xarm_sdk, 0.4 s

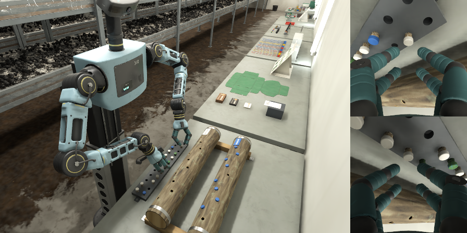R 310 -36 66, 36 35 -86, -71 71 0, 24, tips 18 -20 131, 19 20 132, -19 20 131, -19 -20 131. L 309 174 65, 36 -35 -87, 70 71 0, 25, tips 18 20 131, 19 -21 131, -19 -20 131, -19 20 131. Base. Camera 720 -733 898, -38 74 -55, 88 47 3
right.set_servo_cartesian([310.2, -36.0, 65.8, -179.9, 30.2, -135.1])
right.set_gripper_position(183)
right.move_thumb(18.1, -20.0, 130.6)
right.move_index(18.6, 20.3, 131.5)
right.move_middle(-18.6, 19.9, 131.4)
right.move_ring(-18.6, -20.0, 130.6)
left.set_servo_cartesian([309.3, 174.0, 65.3, 179.8, 30.1, 135.1])
left.set_gripper_position(190)
left.move_thumb(18.2, 20.4, 131.0)
left.move_index(18.6, -20.7, 131.2)
left.move_middle(-18.6, -20.1, 131.1)
left.move_ring(-18.6, 20.1, 130.8)
base.move(0.0, 0.0, 0.0)

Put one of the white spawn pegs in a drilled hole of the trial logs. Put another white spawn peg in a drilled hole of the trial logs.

right.set_servo_cartesian([309.7, -36.5, 44.4, -180.0, 30.0, -135.1])
right.set_gripper_position(187)
right.move_thumb(18.1, -20.6, 130.9)
right.move_index(18.6, 21.0, 131.4)
right.move_middle(-18.6, 19.8, 131.5)
right.move_ring(-18.6, -20.1, 130.6)
left.set_servo_cartesian([309.5, 173.6, 43.4, 179.8, 29.9, 135.1])
left.move_thumb(18.1, 20.1, 131.0)
left.move_index(18.6, -20.9, 131.3)
left.move_middle(-18.6, -19.8, 130.9)
left.move_ring(-18.6, 19.6, 130.8)
